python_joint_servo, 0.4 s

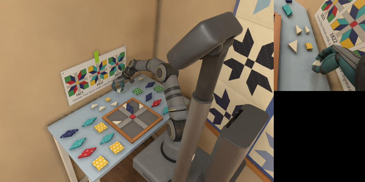R joints 32 45 19 75 26 45 -77, 597 -87 869, 0 0 -100, 76 65 0, 22, tips 13 22 104, 18 54 105, 3 59 106. Torso joints 488. Base. Camera -220 557 1691, 55 -55 -63, -70 -72 1
arm.servo_j([0.563, 0.784, 0.339, 1.313, 0.457, 0.793, -1.350])
arm.gripper.move(0.022)
arm.move_thumb(0.013, 0.022, 0.104)
arm.move_index(0.018, 0.054, 0.105)
arm.move_middle(0.003, 0.059, 0.106)
torso.move(0.488)
base.move(0.000, 0.000, 0.000)

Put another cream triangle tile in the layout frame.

arm.servo_j([0.768, 0.556, 0.495, 1.718, 0.506, 0.871, -1.725])
arm.gripper.move(0.007)
arm.move_thumb(0.013, 0.029, 0.102)
arm.move_index(0.017, 0.052, 0.104)
arm.move_middle(0.003, 0.053, 0.104)
